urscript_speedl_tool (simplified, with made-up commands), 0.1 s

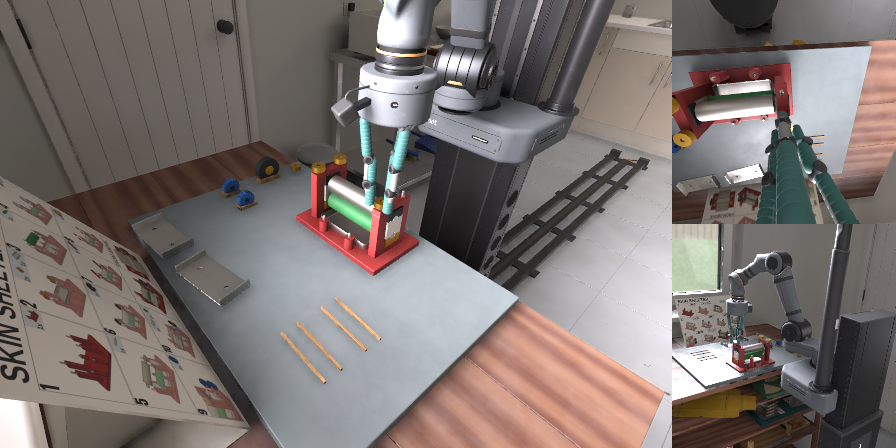R 84 319 500, 0 100 0, 99 0 -17, 24. Base. Camera 467, 2 60 80, 100 -3 0

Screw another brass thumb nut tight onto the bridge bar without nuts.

speedl(in_tool([0.000, 0.000, 0.000, -0.01, 0.00, -0.03]), a=5)
rq_move(228)
set_base([0.000, 0.000, 0.00])
